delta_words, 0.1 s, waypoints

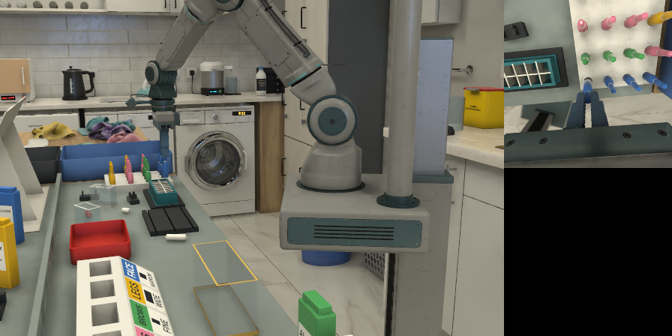R -251 278 1492, 0 100 1, -30 -1 96, 8. Base. Camera 381, 0 21 98, 100 1 0

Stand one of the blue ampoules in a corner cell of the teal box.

R up 40 near 20 tipaway 0 close 1 B500500500
